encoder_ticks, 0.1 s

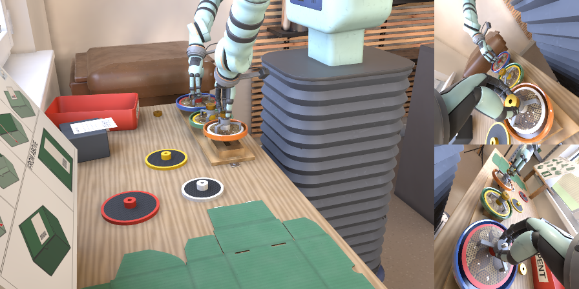R joints 37 75 -71 120 69 -30 4, 341 -218 77, 0 0 -100, 48 88 0, 18, tips 12 24 104, 21 54 105, 5 54 105. L joints 97 49 -129 117 28 -3 49, 343 90 118, 0 -1 -100, -4 100 -1, 22, tips 13 -21 104, 20 -56 105, 5 -55 105. Torso joints 305. Base. Camera 671 1127 529, -25 -87 -42, -96 29 -2
2470,2904,1239,3416,2829,1701,2099,18,12,24,104,21,54,105,5,54,105,3154,2607,584,3381,2372,2019,2605,22,13,-21,104,20,-56,105,5,-55,105,305,0,0,2048

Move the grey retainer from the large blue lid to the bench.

2468,2904,1241,3416,2827,1700,2100,2,15,50,94,18,40,100,4,42,100,3251,2497,470,3290,2245,2270,2517,7,15,-47,95,18,-43,101,4,-43,100,305,0,0,2048
